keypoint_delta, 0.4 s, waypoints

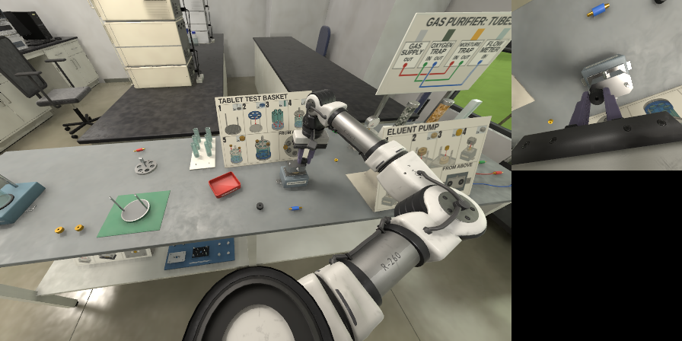R 186 443 485, 0 100 0, -100 0 1, 24. Base. Camera 558, 0 72 70, 100 0 0

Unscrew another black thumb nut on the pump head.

R501501501515499501485499502 B500499500
